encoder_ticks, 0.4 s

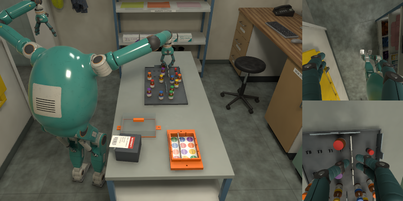R joints -49 125 55 71 113 -75 74, 489 -557 926, 3 -7 -100, 26 -96 8, 14, tips 0 -16 145, 12 15 147, -12 15 147. L joints 159 102 -105 111 -60 108 -48, 376 355 1126, 0 0 -100, 0 -100 0, 126, tips 0 75 145, 12 -74 147, -12 -74 147. Torso joints 414. Base. Camera -1058 -813 1772, 77 19 -61, 24 -97 0
1492,3471,2673,2858,3338,1199,2894,14,0,-16,145,12,15,147,-12,15,147,3855,3211,851,3314,1364,3274,1498,126,0,75,145,12,-74,147,-12,-74,147,414,0,0,2048

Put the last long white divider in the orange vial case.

1484,3489,2598,2872,3373,1278,2895,14,0,-16,145,12,15,147,-12,15,147,3854,3211,850,3315,1364,3272,1498,126,0,75,145,12,-74,147,-12,-74,147,414,0,0,2048
